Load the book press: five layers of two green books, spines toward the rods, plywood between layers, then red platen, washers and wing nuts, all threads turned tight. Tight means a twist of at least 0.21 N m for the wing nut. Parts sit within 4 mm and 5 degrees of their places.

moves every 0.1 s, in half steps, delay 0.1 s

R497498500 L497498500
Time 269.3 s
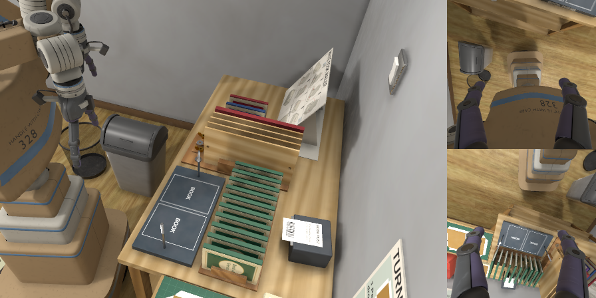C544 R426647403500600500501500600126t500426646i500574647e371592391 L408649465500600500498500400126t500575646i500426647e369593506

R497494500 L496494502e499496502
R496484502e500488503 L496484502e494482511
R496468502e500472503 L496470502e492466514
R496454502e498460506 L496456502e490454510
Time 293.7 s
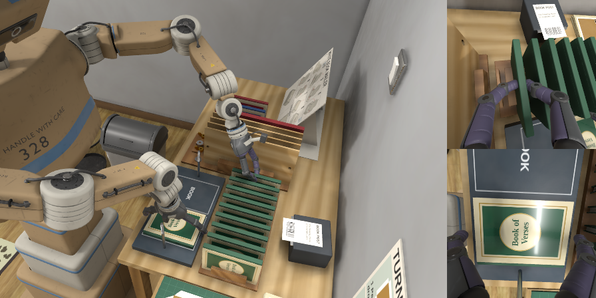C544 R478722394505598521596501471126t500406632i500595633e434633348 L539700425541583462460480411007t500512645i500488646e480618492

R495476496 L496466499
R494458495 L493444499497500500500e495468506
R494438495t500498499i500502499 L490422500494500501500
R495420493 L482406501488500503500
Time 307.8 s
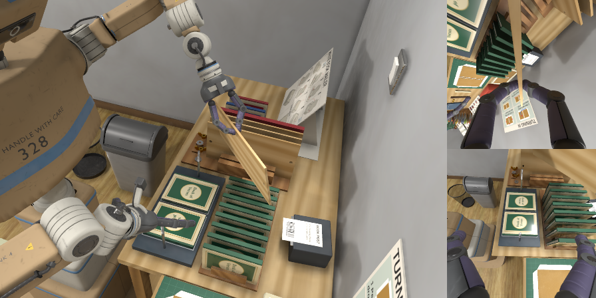C544 R470670367522571567595499470126t500403631i500596632e408629293 L518648421545577455588471538000t500506645i500491646e469591504

R485476458 L461522475506538464500
R489486479 L458532482503532457500
R495494493 L456538491499528453500
L453538491498528450500e511546519
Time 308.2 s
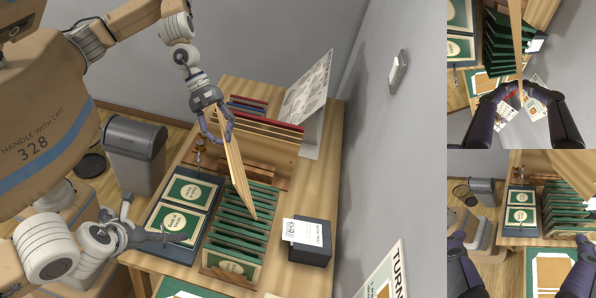C544 R467666357521570568596500471126t500403631i500596632e403627289 L511653414549568446585449513000t500506645i500491646e470594506

L453540491498526450500e513560523
R498498503 L456538488497526452500e516586525
R499498507 L459536491496522456500e510604536
R502498514 L464530494497520462500e500620546
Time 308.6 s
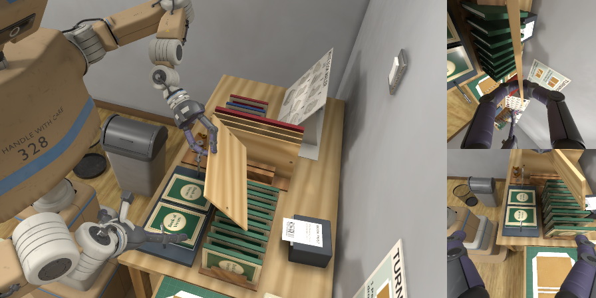C544 R467666356521571568596500471126t500403631i500596632e403627289 L502661411558549435563423498000t500506645i500491646e472606510

R504496521e513494510 L467526494497518465500e487634543
R507496533 L467524497496514466500
R509496543 L466522504496510466500
R510500549 L467526507495510468500
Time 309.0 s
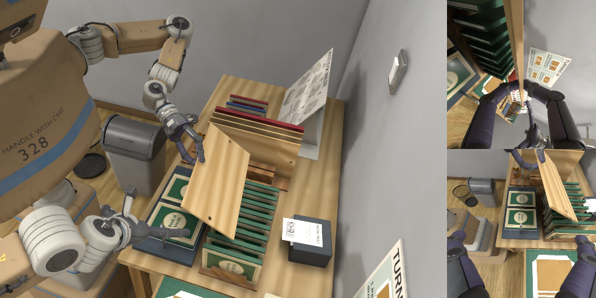C544 R468665361521571568596500471126t500403631i500596632e405626290 L494667410560534427543410492000t500507645i500491646e471631517

R515498558 L455532508491508463500
R518496570 L440542511486506456500
R518496570 L428552520484502452500
R514496554 L420552521484500449500e421600491
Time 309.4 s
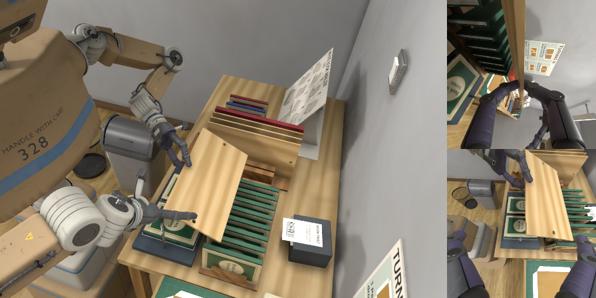C544 R472666373520571568596500471126t500403631i500596632e413627297 L485675411561518422520402493000t500507645i500491645e460659518

R507498533 L417550518484500452500e429578487
R501498511 L429540513487500459500e438556492
R499498502 L445532508489502469500e447540496
R498498499 L463520504493502479500
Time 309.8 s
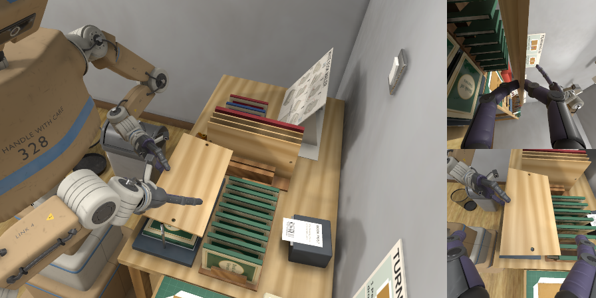C544 R474666381520571568596500471126t500403631i500596632e417627302 L470685415562492422490401502000t500507645i500491645e445676517

L478510503496502489500
L486504502496500492500
L492502501
L496500499500500497500
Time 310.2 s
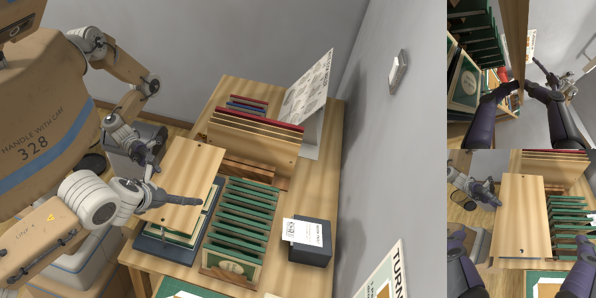C544 R474666381521571568596500471126t500403631i500596632e417627302 L465688416560483422480402506000t500507645i500491645e440679517

hold
L498496499
hold
hold
hold
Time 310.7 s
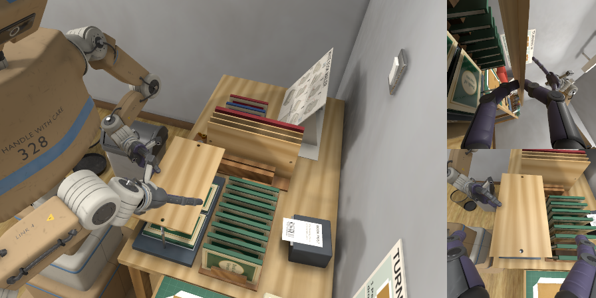C544 R474666381521571568596500471126t500403631i500596632e417627302 L465688416560482422479402506000t500507645i500491645e440680516

hold
hold
R499498502 L499498502
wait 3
L498500499500500497500
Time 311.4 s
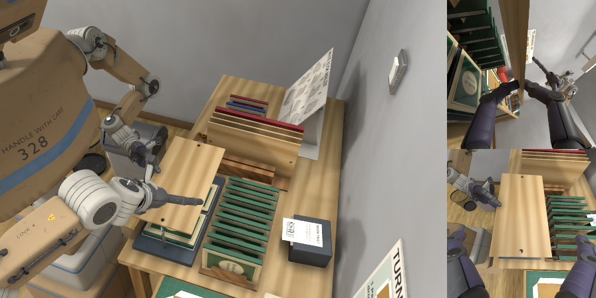C544 R474666381521571568596500471126t500403631i500596632e417627302 L465689417560482422479402506000t500507645i500491645e440680516

L498504499497502498500
L497506500495502496500
L496508499495502496500e491506498
L496508499e487508500
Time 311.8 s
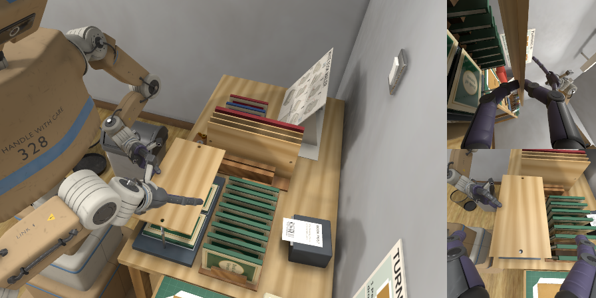C544 R474666381521571568596500471126t500403631i500596632e417627302 L465690417559480422478403508000t500507645i500491645e439680516

L498508499497500498500e487506500
L498508499498500499500
L497510500
L497510500
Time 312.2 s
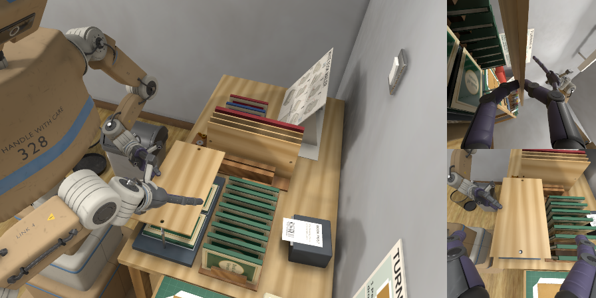C544 R474666381521571568596500471126t500403631i500596632e417627302 L465692416558478422477403510000t500507645i500491645e437681516

L497510500
L498508499
L498504499
hold
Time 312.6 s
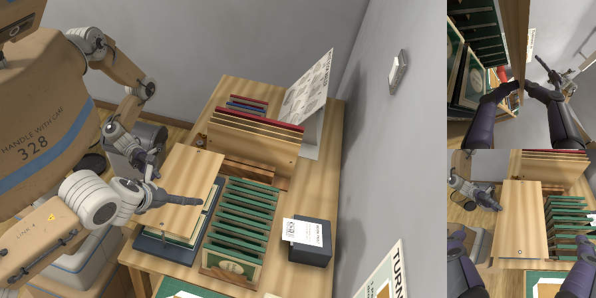C544 R474666381521571568596500471126t500403631i500596632e417627302 L464695416558479422477403510000t500507645i500491645e436682515

L497498500
hold
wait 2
L499506502500500503500
L499518502501500506500
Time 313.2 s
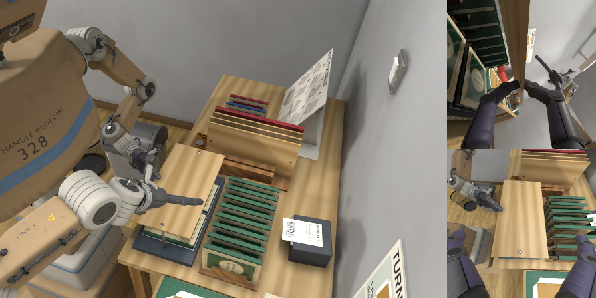C544 R474666381521571568596500471126t500403631i500596632e417627302 L464695416558479422478403510000t500507645i500491645e436682515

L497536500503500512500
L497548500505500517500
L497548500507500523500
L500540500509500527500
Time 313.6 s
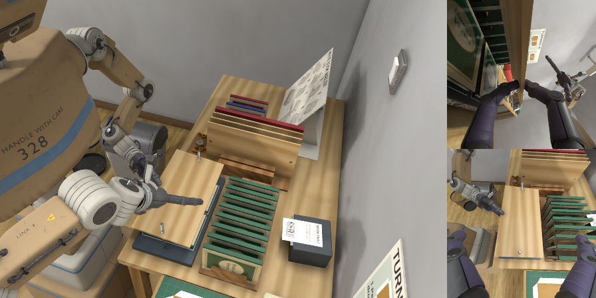C544 R474666381521571568596500471126t500403631i500596632e417627302 L464704417560487421488401507000t500507645i500491645e434683515

R497498500 L500530500510502533500
L500522500512500537500t500479488i500531481
L500512500512500537500t500492496i500512495
L500506500513500536500t500501500i500499500
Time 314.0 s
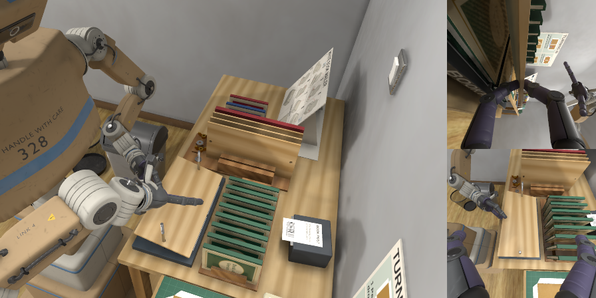C544 R474666381521571568596500471126t500403631i500596632e417627302 L465711416561508421512401500000t500507645i500491646e435682517

L501502498511502534500t500503500i500497500
L501502498512502533500t500505500i500496499
L497506500513500526500t500511500i500493499e526482505
L492508501511500519500t500509501i500492500
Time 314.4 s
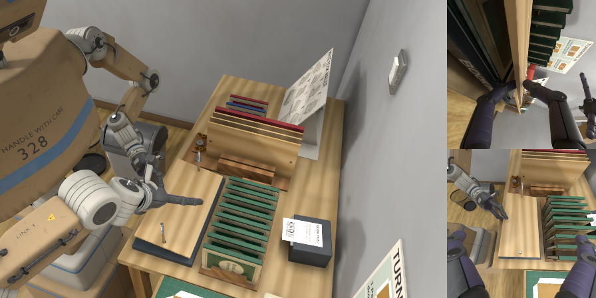C544 R474666381521571568596500471126t500403631i500596632e417627302 L465713416556528422535407492009t500511645i500486646e439677520

R495496496 L485510503507500511500i500493500
R493492487 L481508505
R488486467 L474504507i500499500
R481480450500498497500 L471496508499502494500i500501500
